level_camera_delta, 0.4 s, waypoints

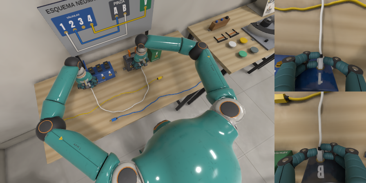R 18 725 526, -1 100 3, -90 0 -43, 8, tips 0 -14 129, 12 8 131, -12 13 130. L -306 723 367, 1 100 0, -89 1 -45, 8, tips 0 15 129, 12 -9 132, -12 -13 130. Base. Camera 768, 0 91 42, 100 0 0

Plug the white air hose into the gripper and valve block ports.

R501497499499500500515t500493500i500513499m500508500 L500498500500500500517t500508500i500487498m500492501 B499500500
